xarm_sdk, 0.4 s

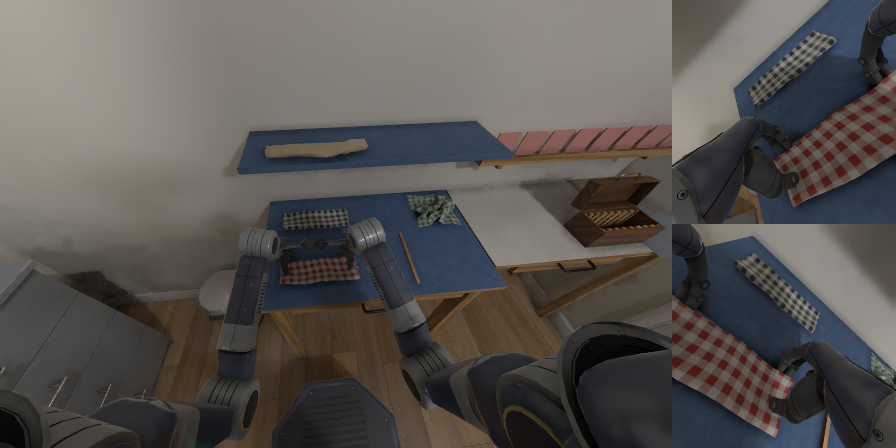R 493 -86 826, -16 0 -99, 99 4 -16, 40, tips 15 20 125, 24 76 126, 6 74 125, -10 41 63, -21 40 57. L 493 108 826, -16 -2 -99, -99 3 16, 37, tips 16 -22 125, 25 -73 127, 6 -75 126, -10 -41 62, -21 -39 57. Base. Head -6 49. Camera 110 -8 1443, 66 -7 -75, -10 -100 0
right.set_servo_cartesian([492.6, -85.7, 825.6, -170.8, -0.5, 92.4])
right.set_gripper_position(350)
right.move_thumb(15.4, 20.1, 124.8)
right.move_index(23.6, 75.8, 125.6)
right.move_middle(6.3, 73.6, 125.3)
right.move_ring(-10.2, 40.5, 62.5)
right.move_little(-21.4, 39.7, 56.6)
left.set_servo_cartesian([492.7, 108.2, 825.5, 170.9, -1.1, -91.5])
left.set_gripper_position(328)
left.move_thumb(15.8, -21.9, 124.7)
left.move_index(25.2, -72.8, 127.1)
left.move_middle(6.1, -75.1, 125.9)
left.move_ring(-10.3, -40.5, 61.7)
left.move_little(-21.4, -38.6, 56.8)
base.move(0.0, 0.0, 0.0)
head.move(-5.7, 48.7)

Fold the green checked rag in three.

right.set_servo_cartesian([511.3, -85.2, 826.3, -183.6, 0.0, 92.4])
right.set_gripper_position(440)
right.move_thumb(15.4, 15.2, 125.0)
right.move_index(23.6, 79.5, 125.7)
right.move_middle(6.3, 79.8, 125.0)
right.move_ring(-10.2, 40.0, 65.5)
right.move_little(-21.4, 39.7, 58.6)
left.set_servo_cartesian([512.3, 106.9, 825.5, 183.5, -1.0, -91.7])
left.set_gripper_position(453)
left.move_thumb(14.7, -13.8, 124.0)
left.move_index(23.9, -78.9, 125.4)
left.move_middle(6.2, -79.7, 125.1)
left.move_ring(-10.3, -40.5, 64.9)
left.move_little(-21.1, -38.7, 59.3)
base.move(0.0, -0.1, 0.0)
head.move(-5.8, 48.7)
